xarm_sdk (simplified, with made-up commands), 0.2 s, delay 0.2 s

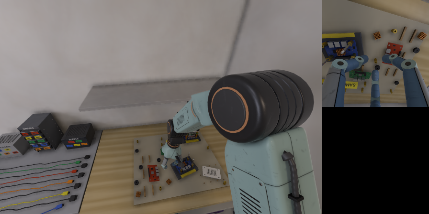R 426 91 116, 1 11 -99, 29 95 11, 36, tips 0 -26 146, 22 13 147, -23 13 146. Base. Camera 56 195 734, 81 -14 -56, -17 -99 0
arm.set_servo_cartesian([426.5, 91.0, 115.9, 174.0, -1.5, 163.0])
arm.set_gripper_position(217)
arm.move_thumb(0.0, -26.3, 146.2)
arm.move_index(22.4, 12.8, 146.6)
arm.move_middle(-22.9, 13.1, 146.4)
base.move(0.0, 0.0, 0.0)

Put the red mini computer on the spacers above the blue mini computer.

arm.set_servo_cartesian([436.8, 136.6, 77.0, 169.0, -0.1, 177.7])
arm.set_gripper_position(216)
arm.move_thumb(0.0, -26.4, 146.2)
arm.move_index(23.0, 12.7, 146.5)
arm.move_middle(-22.3, 13.2, 146.3)
base.move(-0.1, 0.1, 0.0)
